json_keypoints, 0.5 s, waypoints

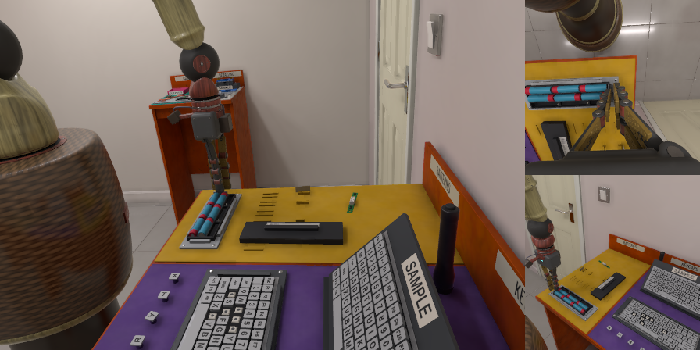R 421 -1 40, 1 0 -100, 41 91 0, 5. Camera 346 -828 394, 20 90 -39, 96 -25 -11
{"arm": {"points": [420.5, -0.8, 159.8, 416.1, -12.9, 39.8, 426.4, 10.2, 39.8]}}

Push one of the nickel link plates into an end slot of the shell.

{"arm": {"points": [428.8, -3.6, 170.1, 423.2, -19.3, 50.1, 436.9, 12.1, 50.2]}}
